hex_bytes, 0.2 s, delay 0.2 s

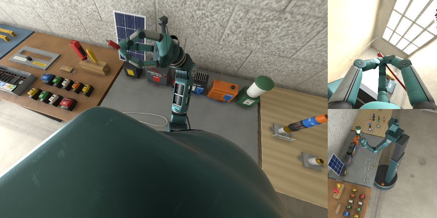R -108 222 294, -93 -30 -22, -29 95 -7, 0, tips 0 -5 150, 8 5 152, -9 5 151. Base. Head 41 64. Camera 719, 0 90 43, 100 0 0

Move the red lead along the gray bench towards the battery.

8448CF80A79F8157FCFFF800800800800800800800800800800800800800800
